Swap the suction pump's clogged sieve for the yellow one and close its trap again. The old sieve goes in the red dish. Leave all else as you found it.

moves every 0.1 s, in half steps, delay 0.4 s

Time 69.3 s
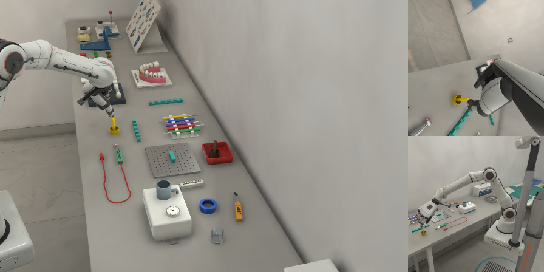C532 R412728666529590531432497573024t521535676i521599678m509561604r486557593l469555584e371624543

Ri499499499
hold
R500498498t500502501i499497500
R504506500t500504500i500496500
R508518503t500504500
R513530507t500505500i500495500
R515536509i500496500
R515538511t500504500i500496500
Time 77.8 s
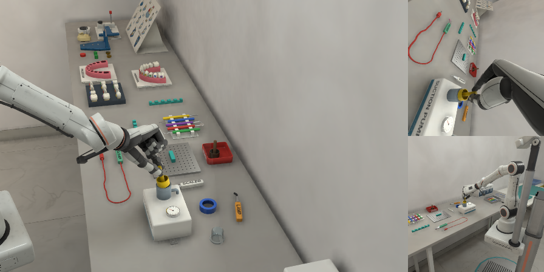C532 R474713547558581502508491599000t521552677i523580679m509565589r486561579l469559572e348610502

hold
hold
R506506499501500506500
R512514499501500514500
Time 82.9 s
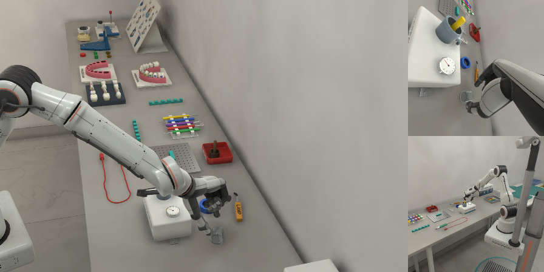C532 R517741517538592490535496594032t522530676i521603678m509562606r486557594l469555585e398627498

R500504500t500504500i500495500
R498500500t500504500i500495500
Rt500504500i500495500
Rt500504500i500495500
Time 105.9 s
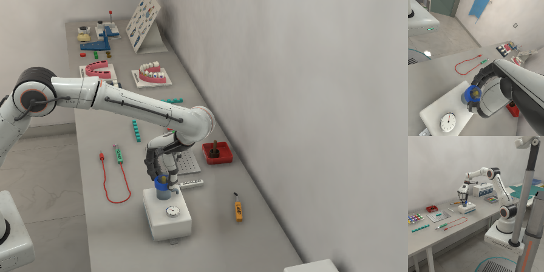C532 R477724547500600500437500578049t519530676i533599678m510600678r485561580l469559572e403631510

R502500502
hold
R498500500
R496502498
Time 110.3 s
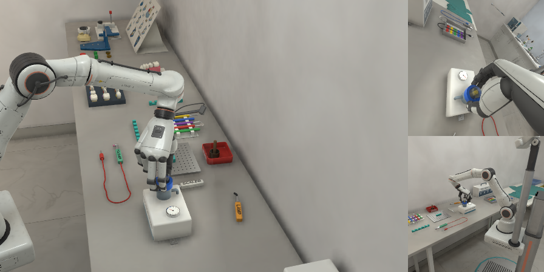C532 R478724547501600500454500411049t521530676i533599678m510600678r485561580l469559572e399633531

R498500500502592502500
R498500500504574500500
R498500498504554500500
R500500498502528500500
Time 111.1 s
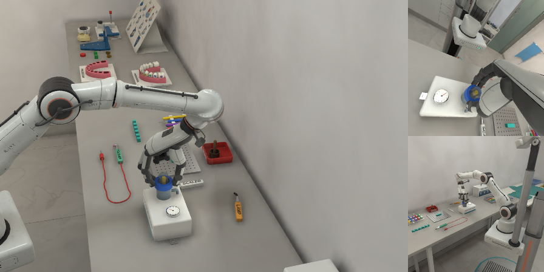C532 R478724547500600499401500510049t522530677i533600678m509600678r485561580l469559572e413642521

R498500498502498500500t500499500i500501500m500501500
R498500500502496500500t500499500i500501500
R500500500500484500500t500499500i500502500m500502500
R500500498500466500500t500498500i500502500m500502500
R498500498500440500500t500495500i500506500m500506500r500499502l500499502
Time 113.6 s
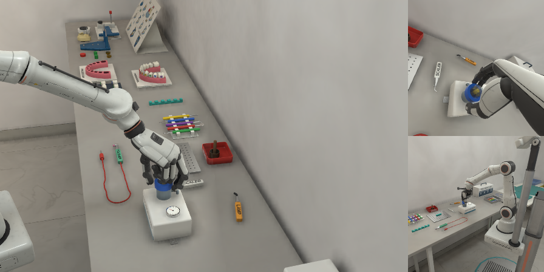C532 R477725547498600499600502492062t521525677i534608678m509608678r486558594l469556585e361612508

R500496498502472500500
R500496500502472500500
R498498500502472500500
R500500498502472500500
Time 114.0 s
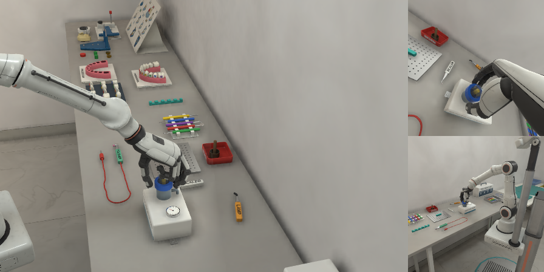C532 R477725547499600499598501520062t521525677i534608678m509608678r486558594l469556585e359611506

R500500498502470500500
R500498498502468500500
R498498500502462500500
R500498500502456500500
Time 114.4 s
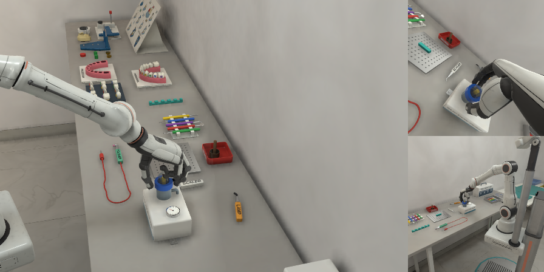C532 R478725547500600499591501541062t521525677i534608678m509608678r486558594l469556585e361612506

R500500498500450500500
R500498498500444502500
R498498500500434502500
R500500498500422502500
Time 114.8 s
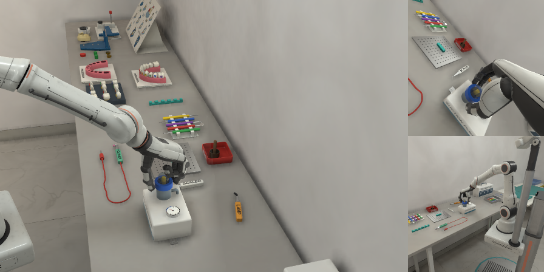C532 R478725547500600499576500565062t521525677i534608678m509608678r486558594l469556585e365612505

R500500498500414502500
R500500496500410504500
R498500498500418504500
R498502498500436504500
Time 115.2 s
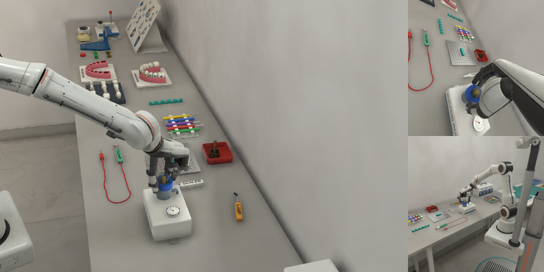C532 R478725547501600499534501594062t521525677i534608678m509608678r486558594l469556585e377616505

R498502498500464504500
hold
R498498496498500502500
hold
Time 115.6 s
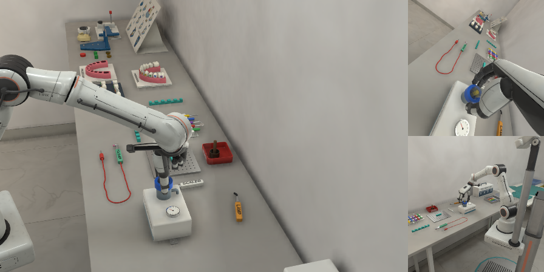C532 R478725547501600500475500597062t521525677i534608678m509608678r486558594l469556585e393624507

Rt500503500i500497500m500497500
Rt500505500i500495500m500495500
Rt500505500i500495500m500495500
Rt500505500i500495500m500495500
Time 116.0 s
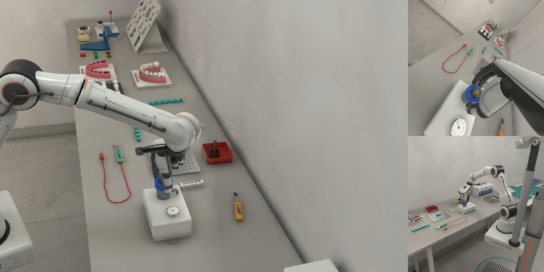C532 R478725547500600500471500596062t521525677i534608678m509608678r486558594l469556585e395625507

R496498500500504500500t500499500i500495500m500499500
R498500500500512500500t500507499i500497500m500497499r500500499
R498500498500524500500t502522495i499491498m500490497r500500496l501500497
R498498498500554498500t504536490i498485496m499484494l501501496
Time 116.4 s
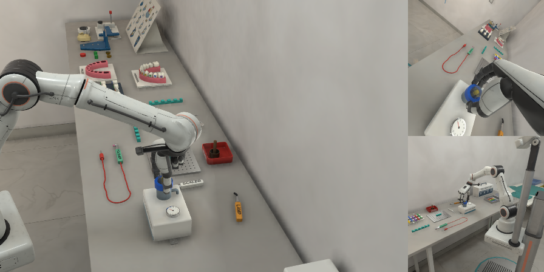C532 R478725547500600500471500596053t521529677i534603678m509603678r486558594l469556585e395625507

R498498500500584498500t504538489i498482495m499482494r500500496
R496498500500594498500t504539489i497481495m499481494r500500496l501501496
R496498500500592498500r500500496
R496498498500580496500r500501496l501501497
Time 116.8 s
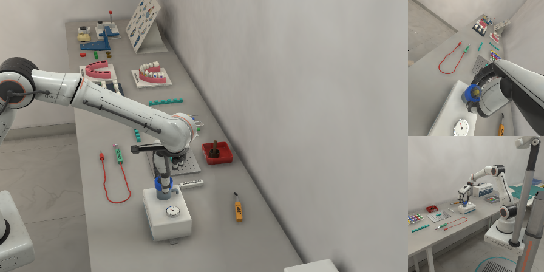C532 R478725547499600500493500600049t521531676i534601678m509601678r486557591l470556582e390621506

R498498498500570496500r500501496l500501497
R498500498500560498500
R498500498500552498500r499501496l500501497
R496500498498544498500
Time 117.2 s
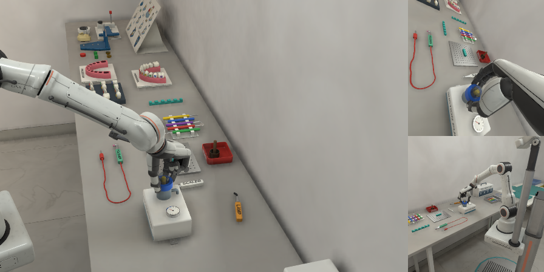C532 R478725547499600500557501582048t521531676i534601678m508601677r486558586l470557578e372614505

R498500498498538498500r499501497l500501497
R498500498498534498500
R498500498498530498500r500502498
R498500498498528498500
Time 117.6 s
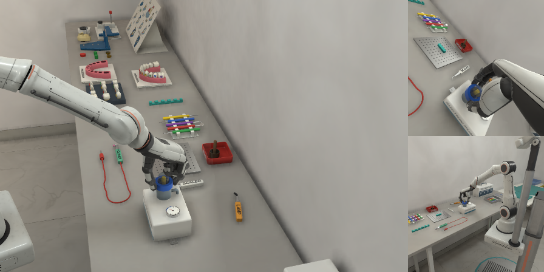C532 R478725547499600500585501553048t521532676i534601678m508601678r486559582l469559574e363612506

R498500498500526500500
R498500498500528500500
R498500498498530500500
R498500498498534500500
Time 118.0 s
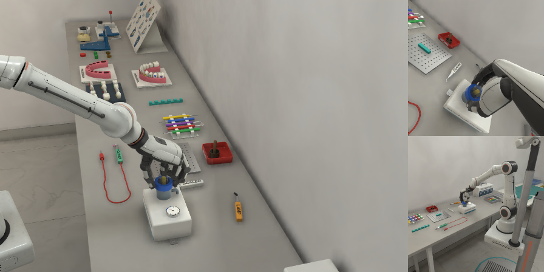C532 R478725547500600500595500531048t522532676i534601678m508601678r486560580l469559573e360611506

R498500496500538500500
R498500496500544500500
R498500498498554500500
R500500498498568500500
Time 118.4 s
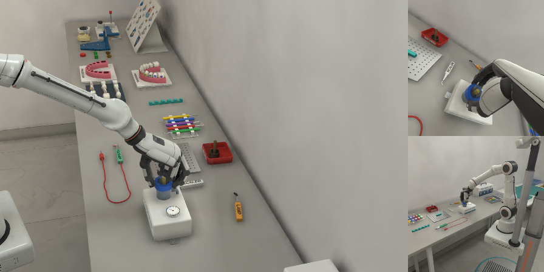C532 R478725547499600500600501508048t522532676i534601678m508601678r486560580l469559573e359611507

R500500496498582500500
R500500496498592500500
R500500498498598500500t501538488
R500498498500600502500
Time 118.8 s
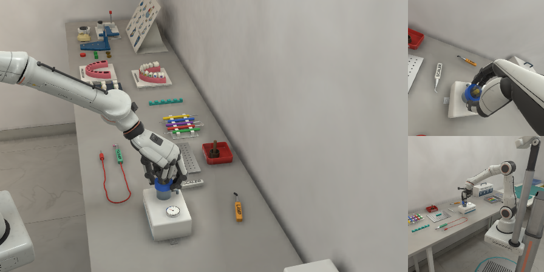C532 R478725547500600501594501467048t522532677i534601678m508601678r486560580l469559572e363612510

R500498496500602502500
R500498496498604502500
R500498496500606504500
R500498496502606504500
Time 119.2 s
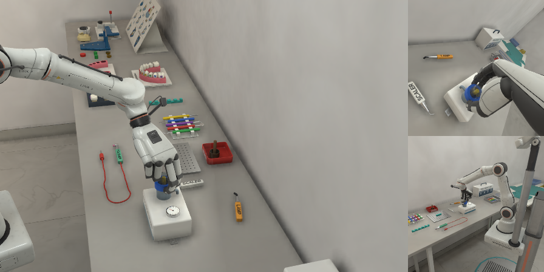C532 R478725547501600501549500413048t522531677i534601678m508600678r486560580l469559572e377618522

R498498496502606502500
R498498498500606502500
R498498498502604502500
R498498498504604502500
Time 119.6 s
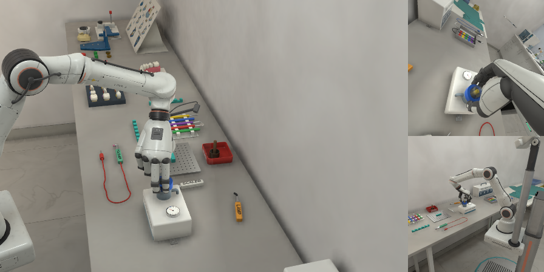C532 R478726547501600500471500404048t521531677i534600678m508600678r486560580l469559572e395630530

R498498498504600502500
R500498498504590502500
R498498498504572502500
R498496498504550500500
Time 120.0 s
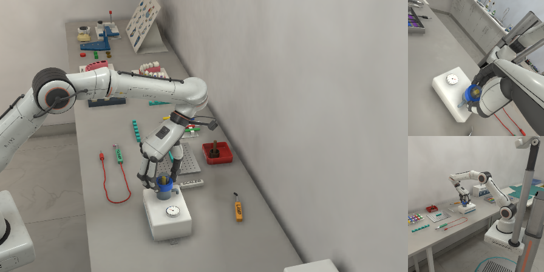C532 R478726547501600498411500454048t520531676i533600678m508600678r486560580l469559572e410642528

R498496500504526500500
hold
hold
Rt504536490i498484496m501484495
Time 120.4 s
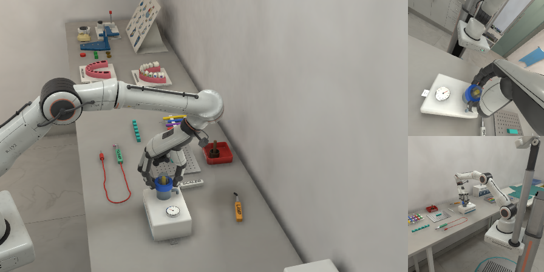C532 R478726547500600498400500507048t520531676i533600678m508600678r486560580l469559572e413643522

R498496500502498500500t502516497i499493499m500493498
Rt500499500i500501500m499500500
R498498500502494500500m499501500
R498498500502482500500t499499500i500501500m500501500
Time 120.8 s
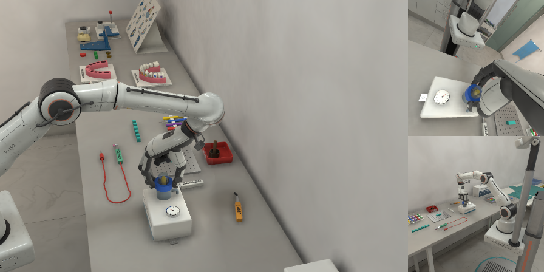C532 R478726547500600499401500511048t520531676i534600678m508601678r486560580l469559572e413643521

R498498500500466498500t499499500i500502500m500502500
R498498500500438498500t499497500i500503500m500504500
R498498498498414500500t500495500i500506500m501506500r500500504l501497503
R498500500498402500500t501496500r500498505l501497508
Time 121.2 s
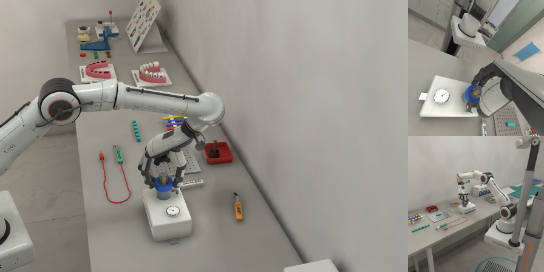C532 R478726547500600500400500504053t520528677i534602678m507602678r486560580l469559572e413643522

R498500500498398500500t501499500i500502500m501502500r500497510l500498505
R498498498496396498500t501501500r500499506l500499503
R498496498496396498500r500500505l500500502
R498496498498394498500r500500503
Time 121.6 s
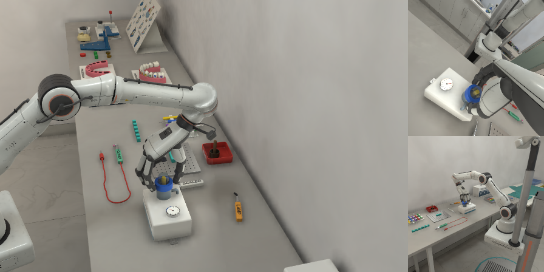C532 R478726547500600501415501448063t520524677i534608678m508608678r486560583l469557576e409641528

R498498498498394498500r500500503l501500502
R498498498498396498500r500500503l501500502
R498498498500396498500r500499502l501500502
R498498498500398498500r500499502l500500503
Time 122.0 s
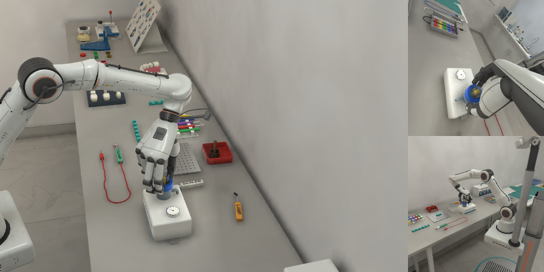C532 R478726547500600501477501403062t521525677i534608678m509608678r486558590l469556580e395630530

R496496500500400498500
R496498500500402498500
R496498498502404498500l501500501
R496498498502418498500
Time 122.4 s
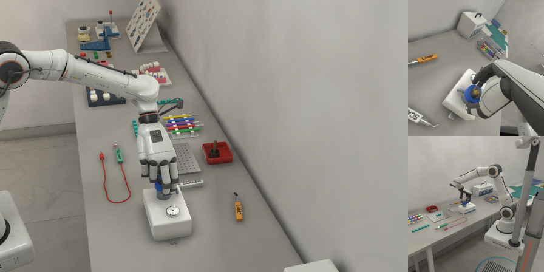C532 R478726547499600500553501415062t521525677i534608678m509608678r486557594l470556583e377618521

R498496498502430498500
R498498498504440498500
R500498498504450498500
R500496498502460500500
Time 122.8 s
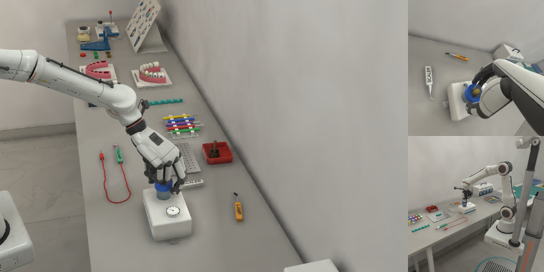C532 R478726547499600499595501470062t521525677i534608678m509608678r486557594l470556584e363612511

R500498498502466500500
R500498498502470500500
R500498498502472500500
R500498498502472500500
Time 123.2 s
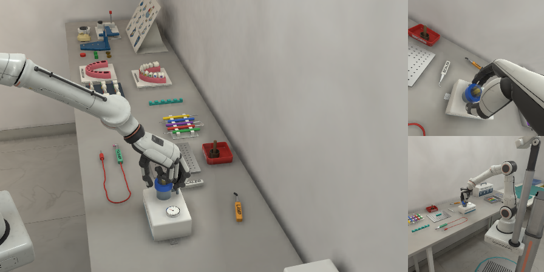C532 R477726547499600499600501509062t521525677i534608678m509608678r486557594l470556584e360611507

R498498498502472500500
R500498498502472500500
R500500498502470500500
R500500498502468500500
